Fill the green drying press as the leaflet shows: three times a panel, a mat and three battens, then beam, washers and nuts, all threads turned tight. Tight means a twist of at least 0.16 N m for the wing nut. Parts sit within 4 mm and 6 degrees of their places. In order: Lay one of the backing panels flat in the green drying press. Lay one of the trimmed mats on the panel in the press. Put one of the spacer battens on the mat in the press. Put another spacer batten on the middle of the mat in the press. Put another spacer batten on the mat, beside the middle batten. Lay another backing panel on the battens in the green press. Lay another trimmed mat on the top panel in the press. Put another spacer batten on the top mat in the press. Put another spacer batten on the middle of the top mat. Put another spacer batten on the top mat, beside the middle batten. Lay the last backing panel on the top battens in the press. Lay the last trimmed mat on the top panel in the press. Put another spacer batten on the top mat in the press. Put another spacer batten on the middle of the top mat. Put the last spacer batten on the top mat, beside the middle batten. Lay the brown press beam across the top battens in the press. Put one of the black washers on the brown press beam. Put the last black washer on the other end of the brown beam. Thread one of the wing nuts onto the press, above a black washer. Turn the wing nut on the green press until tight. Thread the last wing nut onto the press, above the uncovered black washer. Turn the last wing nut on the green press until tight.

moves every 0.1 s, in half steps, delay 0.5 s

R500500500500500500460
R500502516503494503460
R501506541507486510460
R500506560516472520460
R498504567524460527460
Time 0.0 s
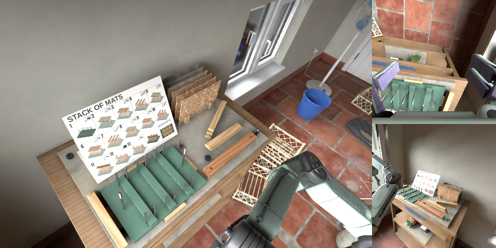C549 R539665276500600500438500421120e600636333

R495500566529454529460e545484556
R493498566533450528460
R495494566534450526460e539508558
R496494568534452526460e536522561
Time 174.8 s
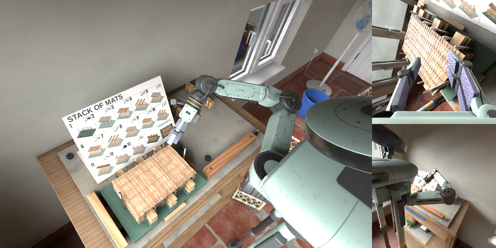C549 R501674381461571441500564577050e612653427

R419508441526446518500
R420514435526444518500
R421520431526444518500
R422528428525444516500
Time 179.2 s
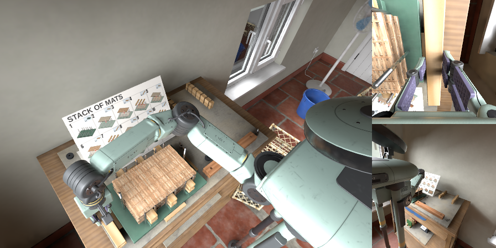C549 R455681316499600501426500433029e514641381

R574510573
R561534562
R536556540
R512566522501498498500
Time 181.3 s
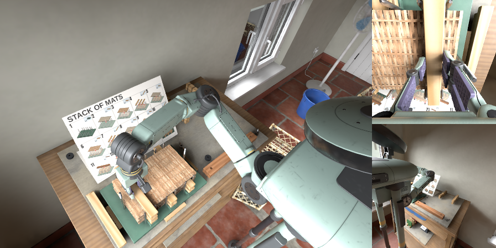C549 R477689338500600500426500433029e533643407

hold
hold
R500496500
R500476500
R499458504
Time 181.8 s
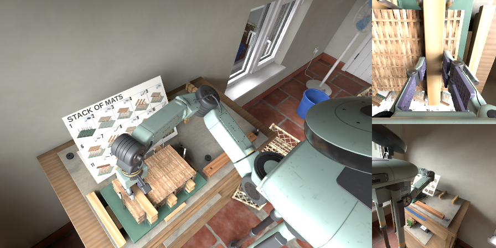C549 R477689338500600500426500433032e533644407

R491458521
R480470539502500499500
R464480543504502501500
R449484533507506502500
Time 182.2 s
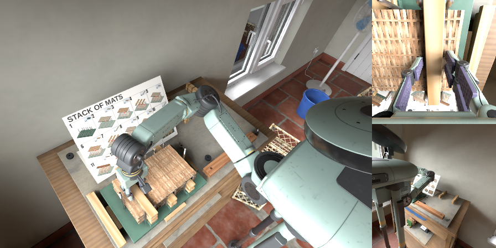C549 R477688338500600500426500433042e533643407

R430492503511506501500
R421502470515504502500
R419518441519500501500
R425536423520498499500
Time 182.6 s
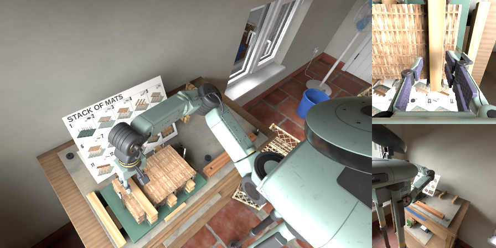C549 R472680345500600501425501434042e534640406

R445554414518496499500
R468564413517496501500
R495566422511498503500
R515564436507500502500
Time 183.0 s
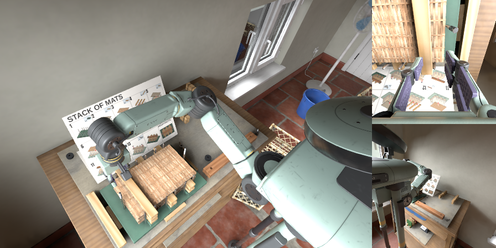C549 R458679342500600509423506436042e522638392

R522556459503500503500
R517540479
R509518493
hold
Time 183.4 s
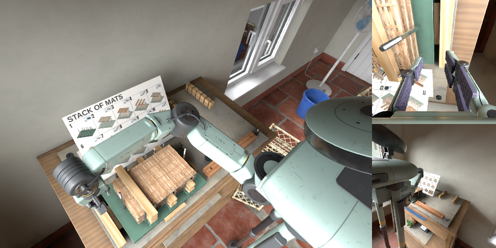C549 R449693323501597523425516436042e510642374

R500502500
hold
hold
hold
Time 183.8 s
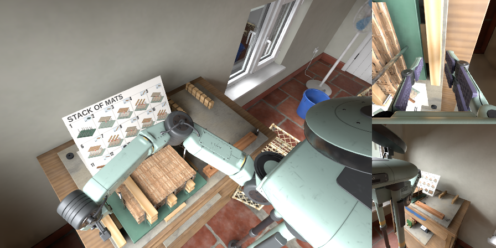C549 R452701317499597525424516436042e508645373

R499514502
R497526505
R498530507
R500526506
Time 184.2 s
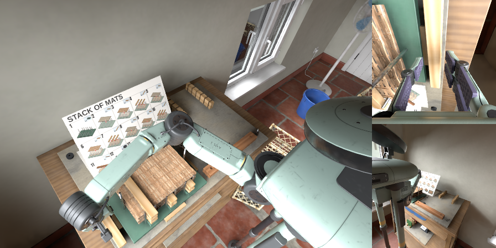C549 R452702317499597524424516436042e508645373

R499514504
R501504502500502500460
R500500500500502500460
R500500500500500500460
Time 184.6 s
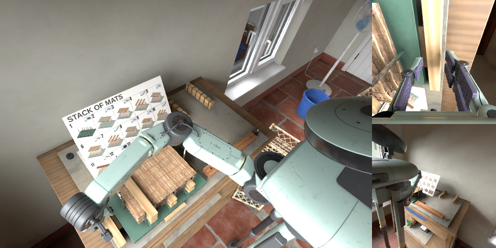C549 R452706318499597524425516436042e508647374

hold
hold
hold
hold
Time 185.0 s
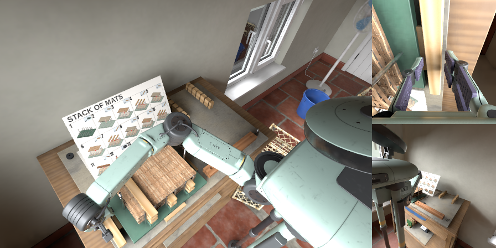C549 R452708318500597525424516437034e508648375

hold
R500496500
R500474494
R501448489
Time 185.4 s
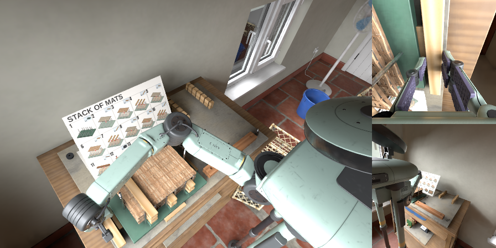C549 R452708318500597524424516437030e508648375

R502418491495498504500
R501402498490498509500
R506388507488498510500
R512390513490496509500
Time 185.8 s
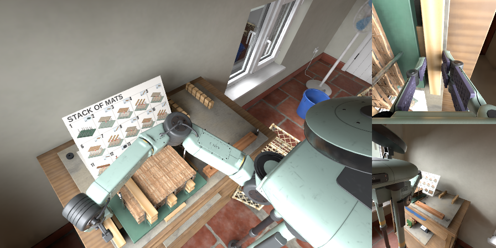C549 R452706318500597524424516437029e508647374

R522394525490496507500
R536408540489496505500
R553436556492498502500
R571460568
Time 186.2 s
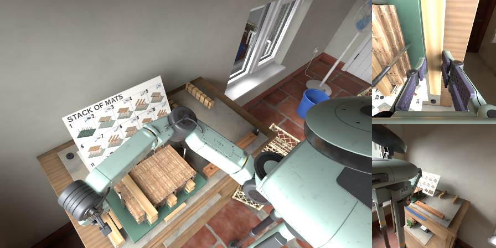C549 R453683318494598517425507435029e512639376

R580492571503500495500
R587516573508502492500
R588536571511504489500
R586544563513504488500
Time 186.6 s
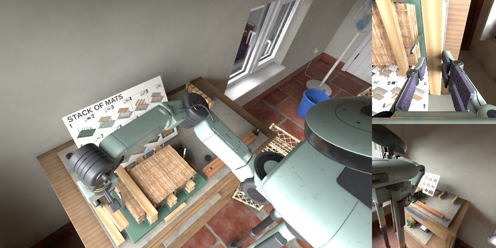C549 R462665328489599510426499433029e522631386

R576550556514504490500
R565552548512504492500
R544544531509502493500
R526534518
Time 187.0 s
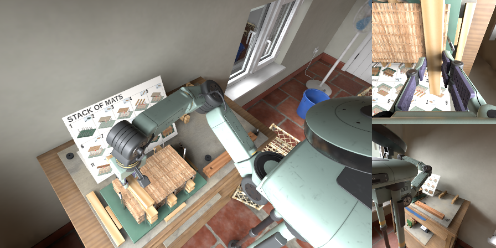C549 R478668341493599515425505434029e536630401

R510520506
R502506501
hold
R500500500
